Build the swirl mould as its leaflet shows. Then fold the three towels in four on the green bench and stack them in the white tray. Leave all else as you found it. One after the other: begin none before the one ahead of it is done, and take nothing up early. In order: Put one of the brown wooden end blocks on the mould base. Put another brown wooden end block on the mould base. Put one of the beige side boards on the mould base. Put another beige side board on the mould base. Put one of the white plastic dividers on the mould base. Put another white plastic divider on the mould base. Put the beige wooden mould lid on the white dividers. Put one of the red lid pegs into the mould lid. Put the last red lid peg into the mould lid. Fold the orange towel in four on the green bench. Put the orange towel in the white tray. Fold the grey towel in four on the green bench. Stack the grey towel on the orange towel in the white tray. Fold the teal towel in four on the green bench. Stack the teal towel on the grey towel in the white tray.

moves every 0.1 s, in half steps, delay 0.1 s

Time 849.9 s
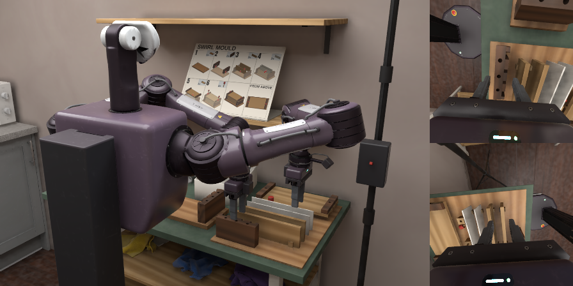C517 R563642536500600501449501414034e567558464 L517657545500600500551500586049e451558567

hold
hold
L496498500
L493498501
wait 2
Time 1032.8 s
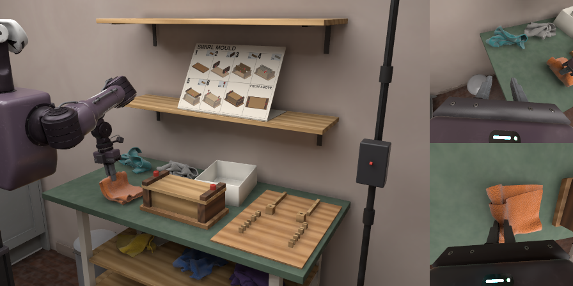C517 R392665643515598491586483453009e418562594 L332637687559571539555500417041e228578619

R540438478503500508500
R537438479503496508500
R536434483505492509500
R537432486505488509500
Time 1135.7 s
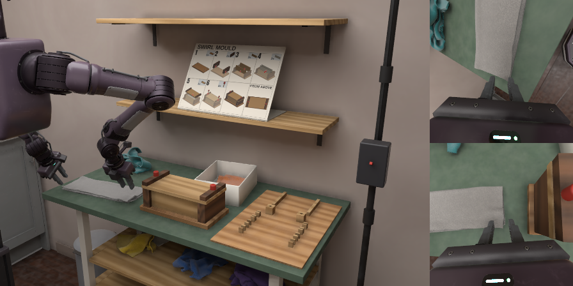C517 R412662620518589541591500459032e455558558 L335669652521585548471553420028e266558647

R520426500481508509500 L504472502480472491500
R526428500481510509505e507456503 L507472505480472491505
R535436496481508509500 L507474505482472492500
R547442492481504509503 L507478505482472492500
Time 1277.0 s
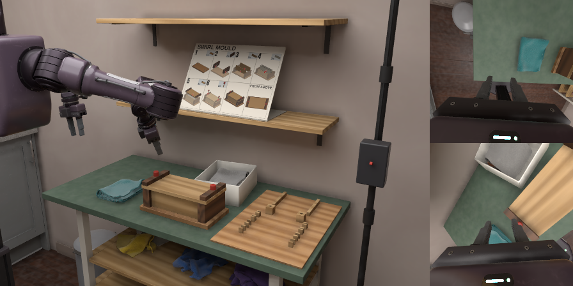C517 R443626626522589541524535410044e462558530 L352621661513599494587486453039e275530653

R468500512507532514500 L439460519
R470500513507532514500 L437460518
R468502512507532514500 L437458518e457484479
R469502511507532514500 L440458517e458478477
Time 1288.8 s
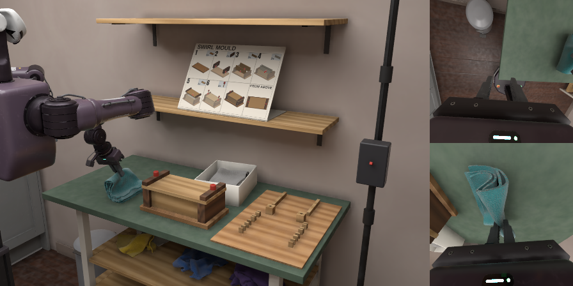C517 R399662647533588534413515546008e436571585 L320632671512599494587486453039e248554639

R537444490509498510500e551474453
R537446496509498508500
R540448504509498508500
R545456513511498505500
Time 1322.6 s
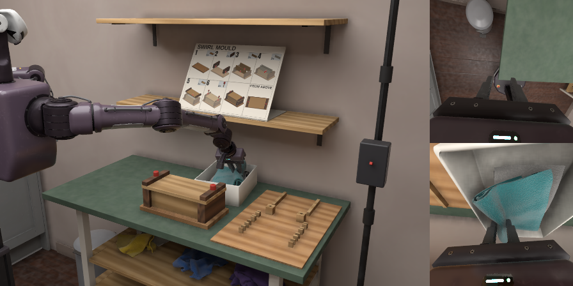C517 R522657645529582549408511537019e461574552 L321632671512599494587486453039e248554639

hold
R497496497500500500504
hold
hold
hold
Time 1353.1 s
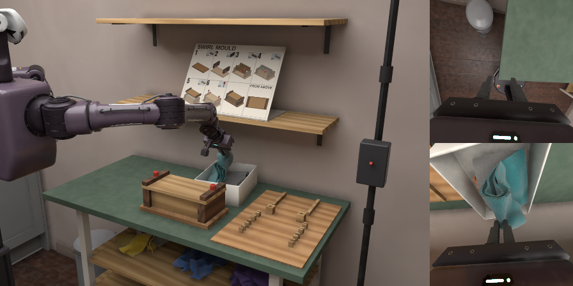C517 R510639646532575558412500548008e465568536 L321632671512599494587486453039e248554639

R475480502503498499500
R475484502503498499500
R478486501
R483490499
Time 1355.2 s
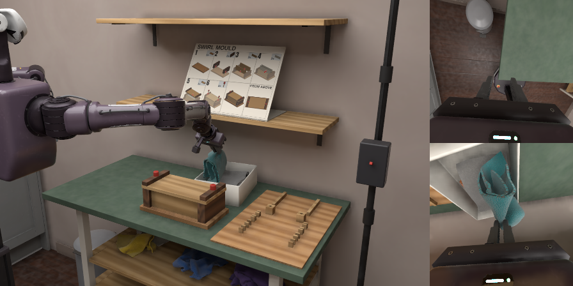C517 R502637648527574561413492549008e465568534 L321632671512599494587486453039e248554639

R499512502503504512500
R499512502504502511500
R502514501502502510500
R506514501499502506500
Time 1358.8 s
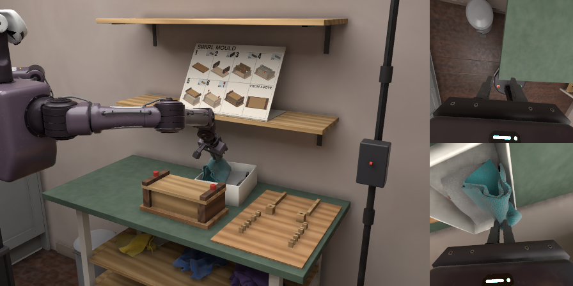C517 R501646652518577561417479552008e464572540 L321632671512599494587486453039e248554639

R507498494
hold
hold
hold
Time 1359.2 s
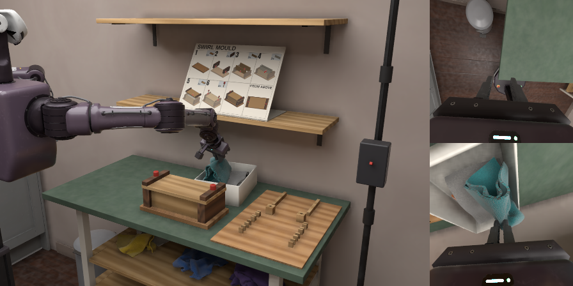C517 R503646651518577561417479552008e464572540 L321632671512599494587486453039e248554639

hold
hold
hold
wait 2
R503500497498500499500
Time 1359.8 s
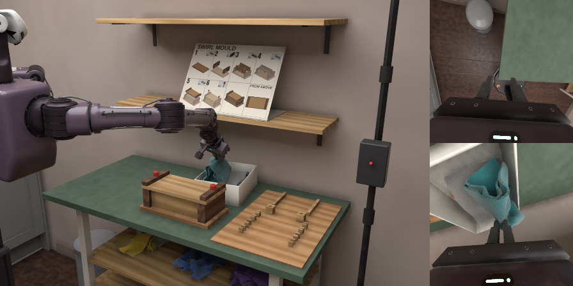C517 R503646651518577561417479552008e464572540 L321632671512599494587486453039e248554639

R509502495
R512504492498500499500
R517506490496500498500
R517508490e497494521
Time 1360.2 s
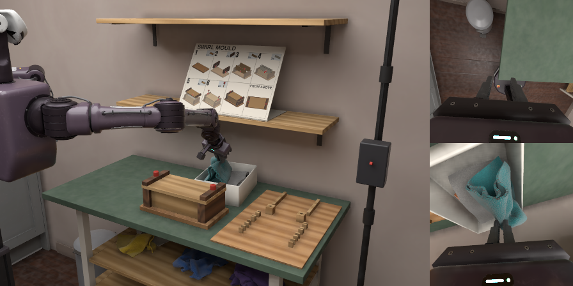C517 R506647650519578560417480552008e464572541 L321632671512599494587486453039e248554639

R517508490496500498500e496500520
R517506492e496506518
R517512492496500498500
R517510492495500496500
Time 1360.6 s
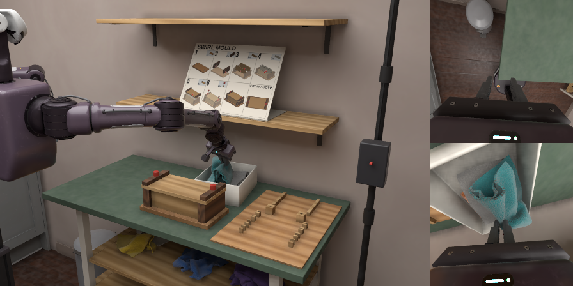C517 R510650648520579558417483552008e463572543 L321632671512599494587486453039e248554639

R514512493495500498500
R514512493495500498500
R514514493495500498500
R512516492495500498500
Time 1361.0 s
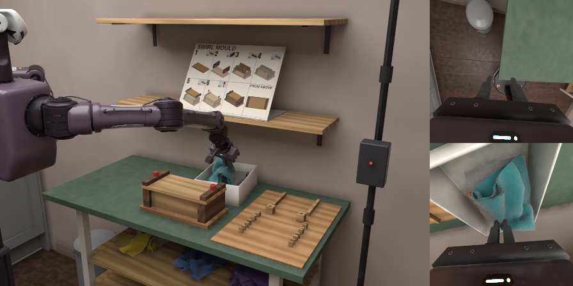C517 R513653648521581555416486553008e462573546 L321632671512599494587486453039e248554639

R512514492493498495500
R511512494493498495500
R509510495495498496500
R505508493
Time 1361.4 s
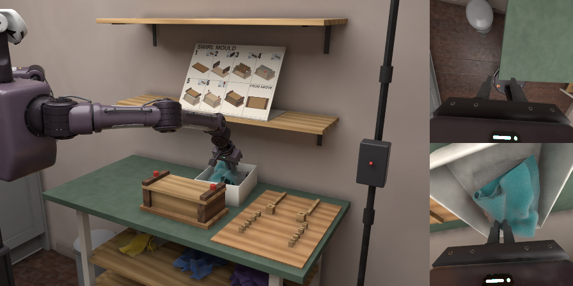C517 R517657647523583551415491552007e461574551 L321632671512599494587486453039e248554639

R502506495496500498500
hold
hold
hold
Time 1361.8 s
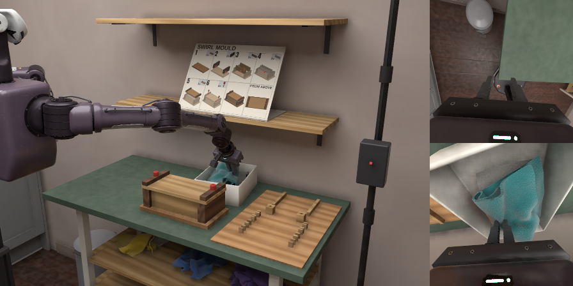C517 R518658646523584549415493552007e460575553 L321632671512599494587486453039e248554639

hold
R500500496499500497511
R502502496500502496517
R502502496500504496500
R502500495497504497523
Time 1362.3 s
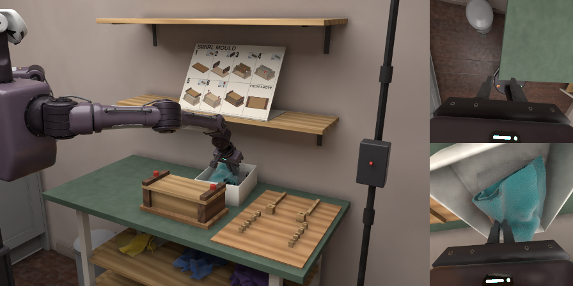C517 R518659646525584549415495553007e460575552 L321632671512599494587486453039e248554639

R504498495497502497500
R504494495498502495514
R505492493498502495500
R505492493500500496500
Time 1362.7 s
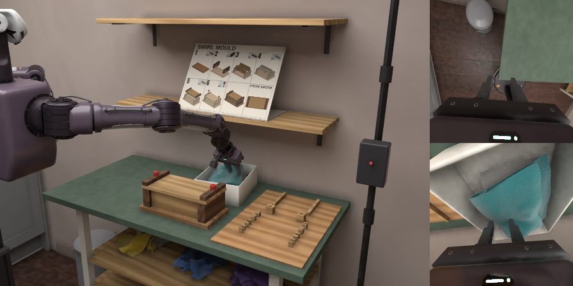C517 R520658646529584547416499554033e460575553 L321632671512599494587486453039e248554639

R505490493500498496500
R506488492501496494500
R504484491501496494500
R502480490501496494500
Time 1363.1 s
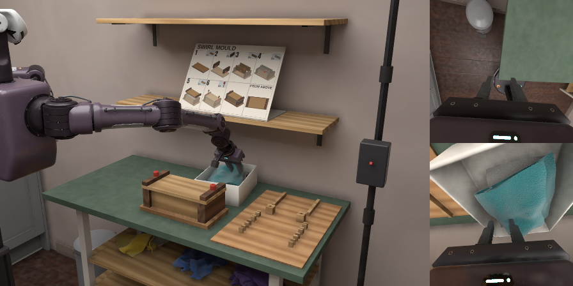C517 R521656644531582547415502553033e461574551 L321632671512599494587486453039e248554639

R497478492502494496500
R494478489503494497500
R491476492
R490480493503496499500
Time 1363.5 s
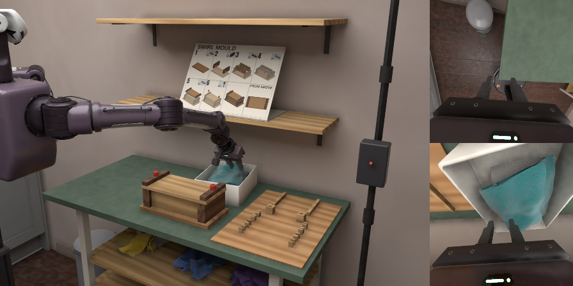C517 R521652643532581550413504550033e462572546 L321632671512599494587486453039e248554639

R492488494
hold
hold
hold
R497498501503500499500
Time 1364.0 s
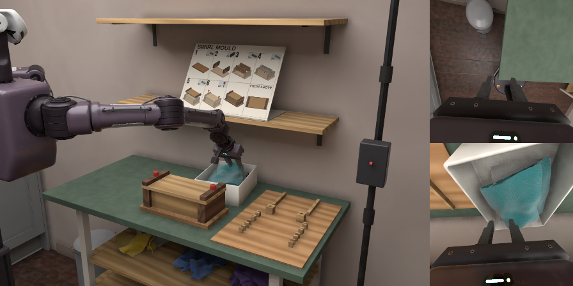C517 R520650642531580551412504548033e463571543 L321632671512599494587486453039e248554639

R498496505504498500500
R499494508507496499493
R497494512508496497500
R498496510507498499500
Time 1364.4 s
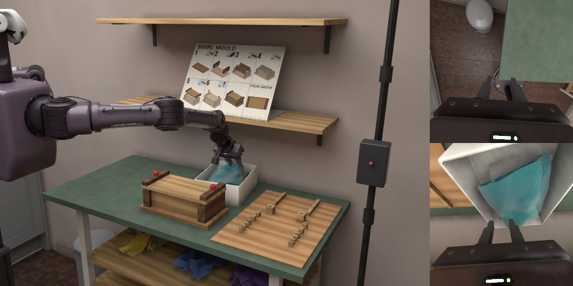C517 R520649644531578554412503547033e463571543 L321632671512599494587486453039e248554639

R498494510507498499500
R498494510507496499500
R498496510507496499495e497498512
R499496513508496497500e495500511
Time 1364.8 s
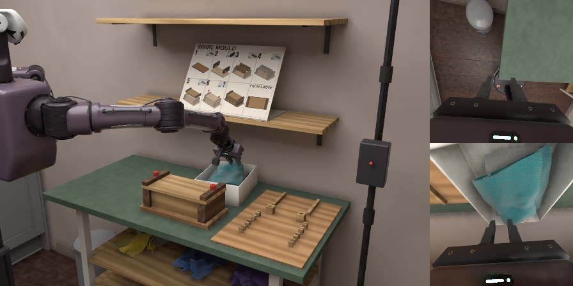C517 R520649646531575558411501545026e463572542 L321632671512599494587486453039e248554639

R499494513508498497500e498510510
R499498508505498498500
R499496508505498498500
R498498510505498498500
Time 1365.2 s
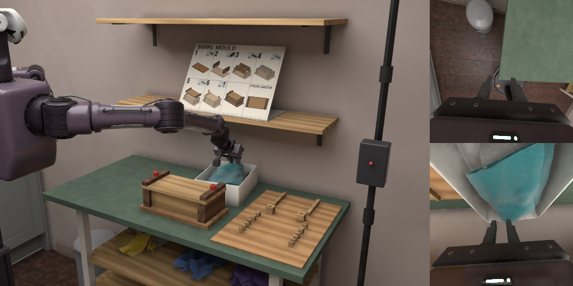C517 R520649650530572563410500543021e463573543 L321632671512599494587486453039e248554639

R498498510505498498497
R496496509
R496496509503498499496
R498498510503498497500
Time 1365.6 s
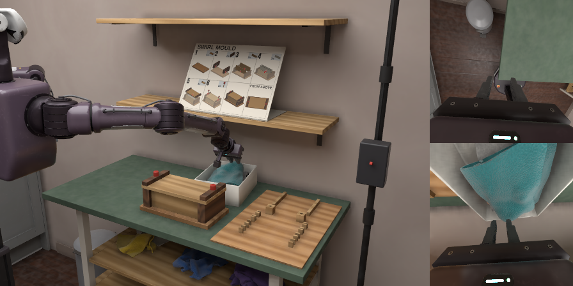C517 R520649652530569566409500542021e463574544 L321632671512599494587486453039e248554639

R498500510503498497500
R496500509503498499500
R496498509504498500500
R498498510
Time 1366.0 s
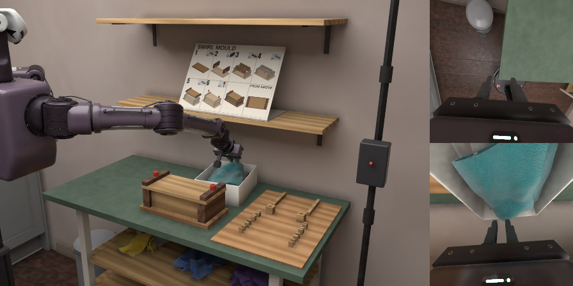C517 R520649655530567567409500541017e462575546 L321632671512599494587486453039e248554639

R499500508503498499500
R498498510503498497497
R499498508503498497500
R499500508503498499500
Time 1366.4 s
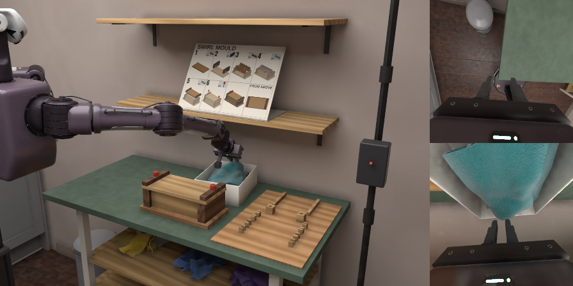C517 R520649658530565570408500539017e462576547 L321632671512599494587486453039e248554639

R499502506
R501504507
R502504505
R500504504501498498500
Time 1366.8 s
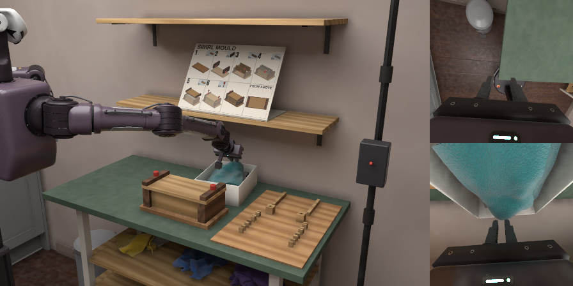C517 R520650660529564571408500538014e461578550 L321632671512599494587486453039e248554639

R500506504500498500500
R502508501
R500508500497500501500
R500508500
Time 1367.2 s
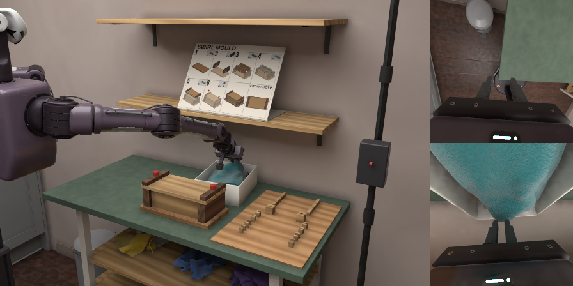C517 R521652661528564571407500537014e459579553 L321632671512599494587486453039e248554639

R501508498497500501500
R501510498
R499510497497500501500
R499508497
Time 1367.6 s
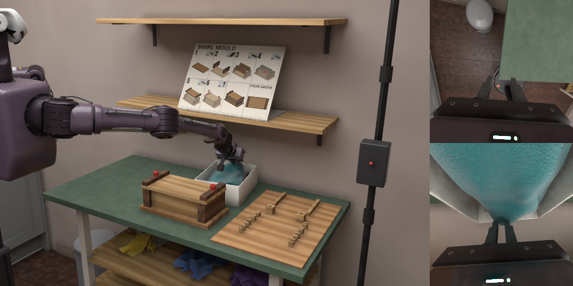C517 R522654662528566570407500537014e458581556 L321632671512599494587486453039e248554639

R501506498497500501497
R502508496
R500508496497500501500
R500510496
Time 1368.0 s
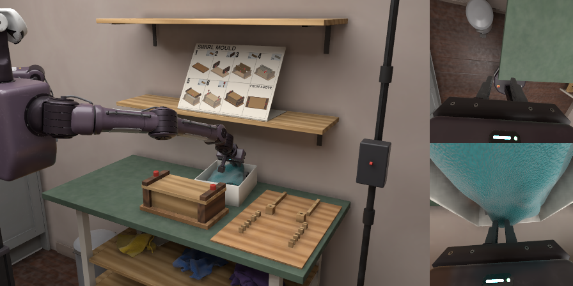C517 R522657662527568568407500537014e456583559 L321632671512599494587486453039e248554639

R500508496497502501500
R500508496
R501506494497500501500
R501508494
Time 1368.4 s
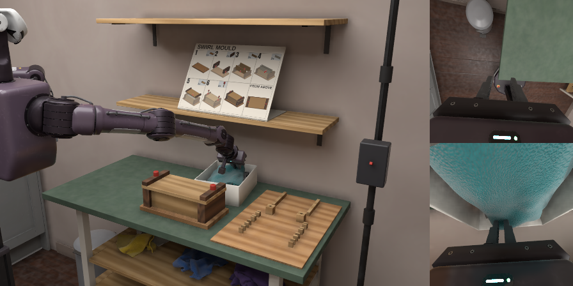C517 R523659662527569567407500538011e454585562 L321632671512599494587486453039e248554639

R500508496497500501503
R499508493
R499504493498500499500e480516522
R499504493e482516521
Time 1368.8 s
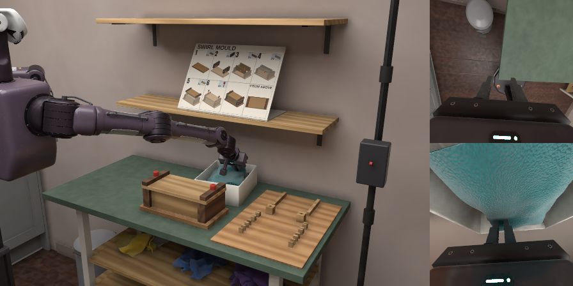C517 R524662662526571566407499537011e450587567 L321632671512599494587486453039e248554639

R494500493498500499497e486510516
R494496493e492506509
Re493504506
R494496493500500500496
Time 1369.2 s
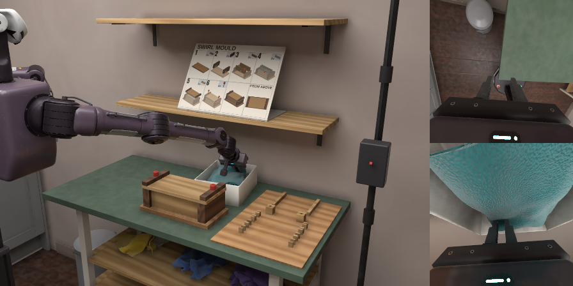C517 R525663661526571565407500537014e449589569 L321632671512599494587486453039e248554639

hold
R494498493500500500504
hold
hold
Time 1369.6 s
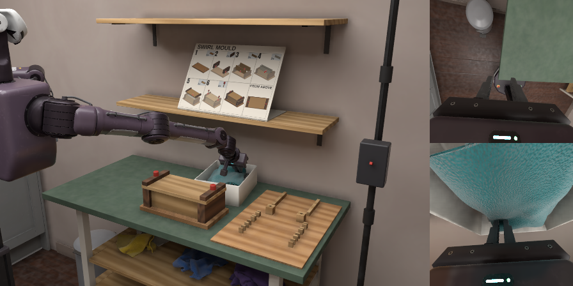C517 R525663661526571565407500537009e449589569 L321632671512599494587486453039e248554639

hold
hold
hold
hold
R494500493e492508508
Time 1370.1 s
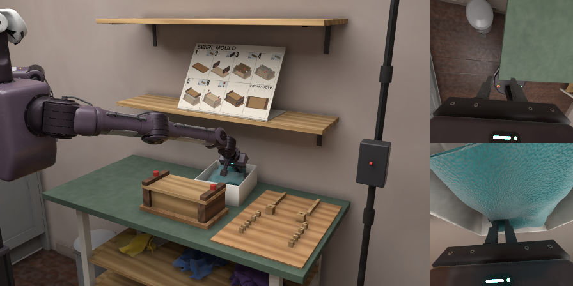C517 R525663661526572565407500537013e448589569 L321632671512599494587486453039e248554639

R494502493499500502500e485514515
R494504493497500501500e479520517
R495502491497502501500e480520515
R492502492e487518510
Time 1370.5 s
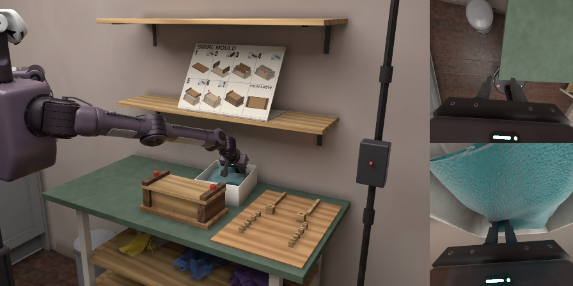C517 R525664661526573564407500537013e446591571 L321632671512599494587486453039e248554639

R492502492497500501500e491516500
hold
R492500492
hold
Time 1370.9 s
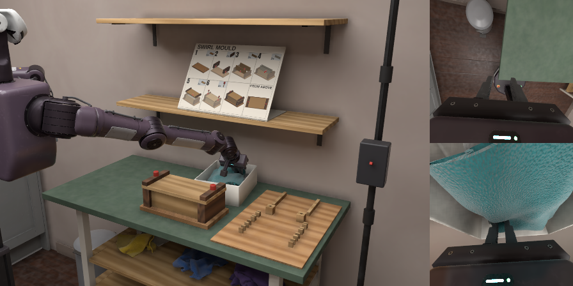C517 R525665661525574563407500538013e444594572 L320632671512599494587486453039e248554639

hold
hold
R506492487503504497500e508490497
R506484487506504496500e516476494
R488478493504498500500e524470484
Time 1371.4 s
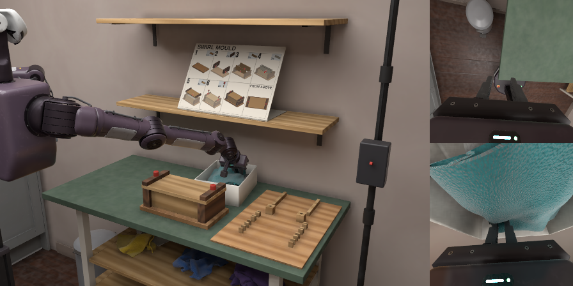C517 R526665661527573563408500539013e445593571 L320632671512599494587486453039e248554639

R479468493503496499500e546466450
R484454491506498496500
R487448485508498497500
R482454481505498498503
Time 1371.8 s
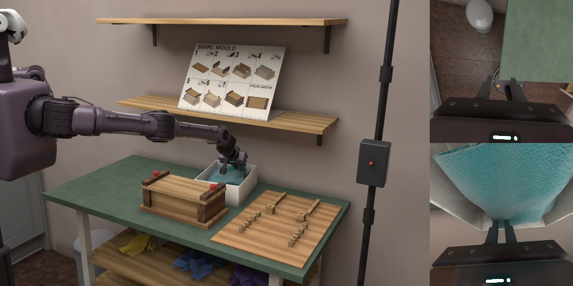C517 R524658660528570566408500538013e456585559 L321632671512599494587486453039e248554639

R480460476
R477468472502498501509
R477472468499498502500
R479474463497500503513
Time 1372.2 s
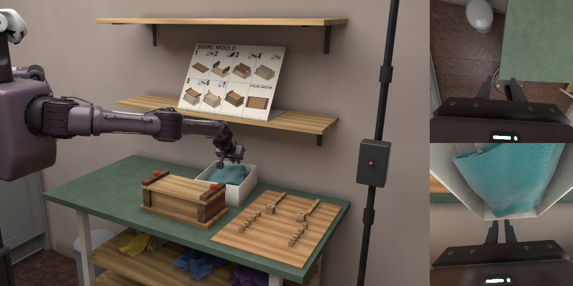C517 R521649655528568568407501537015e462580545 L321632671512599494587486453039e248554639

R480476461494500504500
R480478461492500503506
R480480461492500503500
R478482460494500504506
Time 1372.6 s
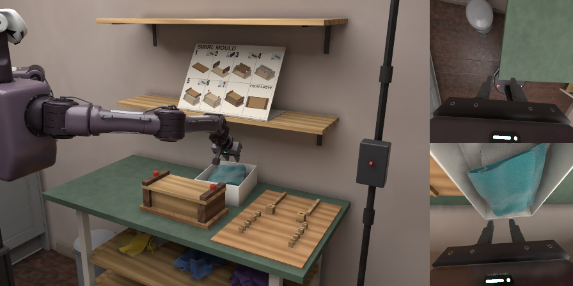C517 R517645647527570566407500538034e464576535 L321632671512599494587486453039e248554639

R477478462494500504500
R479476463492500503506
R479476463492500503500
R477476464492498503506
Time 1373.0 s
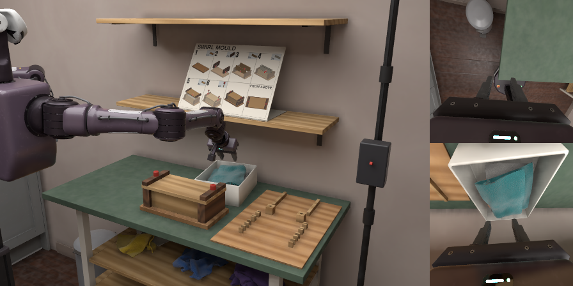C517 R512640638525575561407500538046e465574527 L321632671512599494587486453039e248554639

R477476464492498503500e502482481
R478474464492500503506
R478474464492502503500
R476476465494500504506
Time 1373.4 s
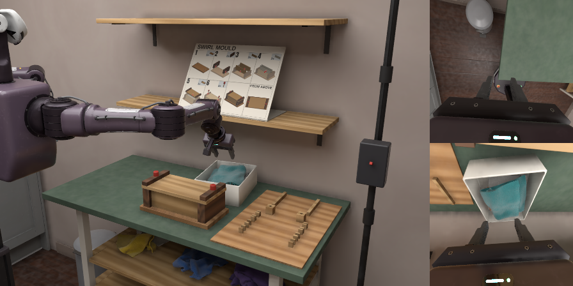C517 R508635631523578557407500537058e465570520 L321632671512599494587486453039e248554639

R477478464494500504500
R477478464492502503504
R478480466492502503500
R480482471495502502500
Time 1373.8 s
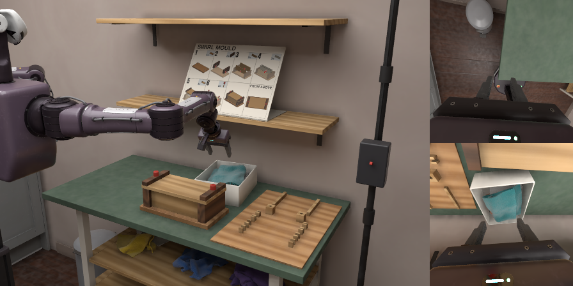C517 R503630622522582552408500538068e465569514 L321632670512599494587486453039e248554639

R485488480497500503500
R489490484497500503500
R493494490
hold
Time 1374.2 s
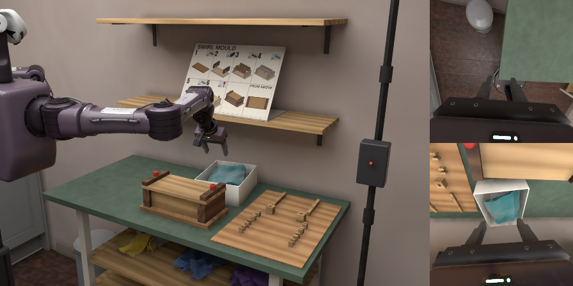C517 R500627618521584550408500539068e464568511 L321632671512599494587486453039e248554639

R498498499
hold
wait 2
R495488496500500500508 L496498498500500500515
R494478493498500499519 L496498498500500500529
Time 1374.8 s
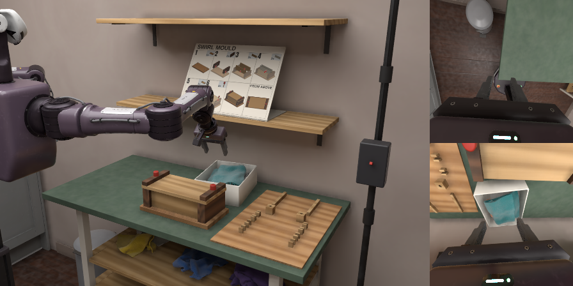C517 R500627617520585549408500539068e464568511 L321632671512599494587486453039e248554639

R492468488
R490460487497500501530 L499500497501500498540
R490458487 L499500497501500498529
R492458488497500501520 L498500499500500500528
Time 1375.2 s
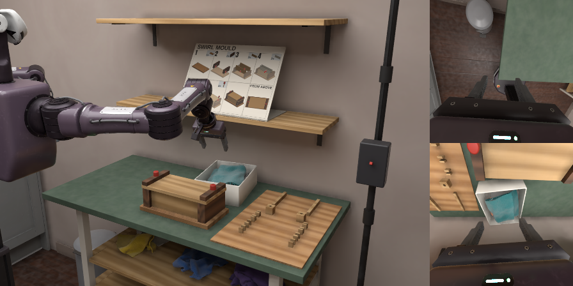C517 R499622615521585548408500539079e464567511 L321632671512599494587486453060e248554639

R492462488
R493466490497500501504 L499498497500500500514
R494476493
R495482496
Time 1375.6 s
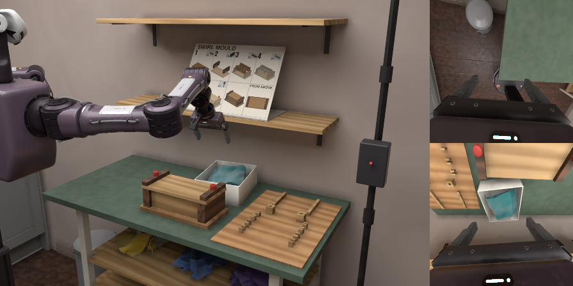C517 R497612613520586546408500539110e464565511 L321632670512599494587486453109e248554639

hold
hold
L498500499
hold
hold
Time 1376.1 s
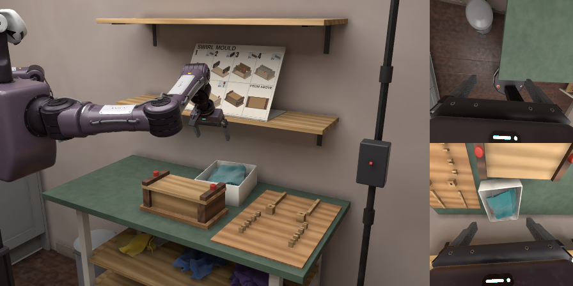C517 R497610612520587546408500539110e464565511 L321632671513599494587486453110e248554639

hold
L496500498
L496500500
hold
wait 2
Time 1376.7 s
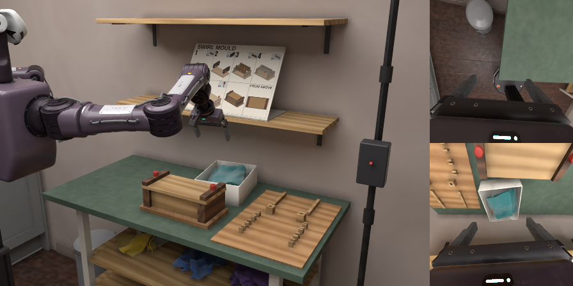C517 R497610612520587546408500539110e464565511 L320632671513599494587486453110e248554639

hold
hold
hold
hold
